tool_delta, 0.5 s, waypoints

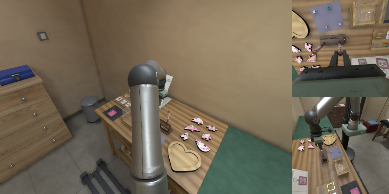R 83 558 673, 0 100 0, -75 0 67, 15. Base. Camera 759, 0 60 80, 100 0 0

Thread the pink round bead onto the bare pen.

R501499523500500500498
